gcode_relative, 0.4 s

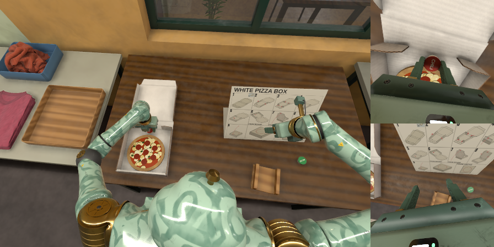R 446 -293 308, 38 14 -92, 32 -95 -1, 68. L 504 267 32, 0 1 -100, 4 -100 -1, 38. Base. Camera 108 0 997, 42 7 -90, 11 -99 -3

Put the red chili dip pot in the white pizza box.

T2 G91 G1 X0.3 Y0.5 Z-10.0 A0.0 B0.2 C0.0 S52.8
